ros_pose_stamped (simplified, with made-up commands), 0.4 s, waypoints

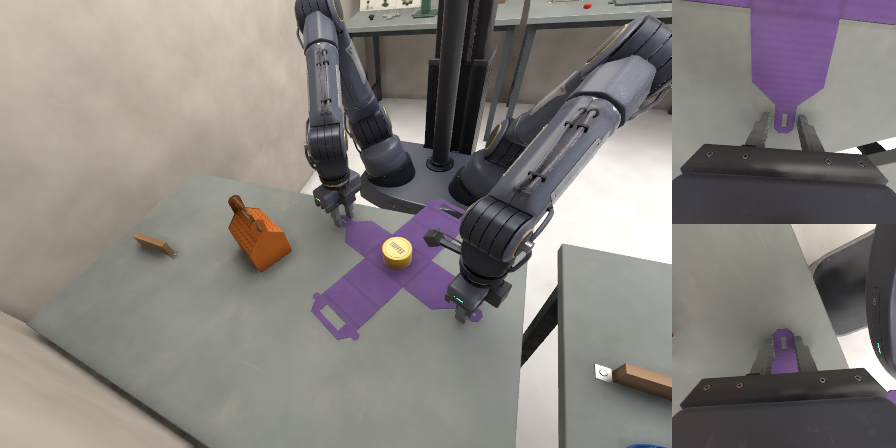R 388 -128 12, 0 0 -100, -94 33 0, 29. L 510 209 14, 0 0 -100, -94 33 0, 39. Base. Camera 825 202 570, -53 -44 -72, -49 86 -16
right_pose: {position: {x: 0.3878, y: -0.1284, z: 0.0120}, orientation: {x: -0.577, y: 0.816, z: 0.001, w: 0.001}}
right_gripper: {position: 0.0291}
left_pose: {position: {x: 0.5097, y: 0.2085, z: 0.0139}, orientation: {x: -0.577, y: 0.817, z: 0.000, w: 0.001}}
left_gripper: {position: 0.0393}
base: {forward: 0.0000, left: 0.0000, turn_left: 0.000}

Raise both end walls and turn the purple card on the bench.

right_pose: {position: {x: 0.3879, y: -0.1282, z: 0.0115}, orientation: {x: -0.577, y: 0.817, z: 0.001, w: 0.002}}
right_gripper: {position: 0.0244}
left_pose: {position: {x: 0.5094, y: 0.2093, z: 0.0108}, orientation: {x: -0.577, y: 0.817, z: -0.001, w: 0.002}}
left_gripper: {position: 0.0281}
base: {forward: 0.0000, left: -0.0001, turn_left: 0.000}
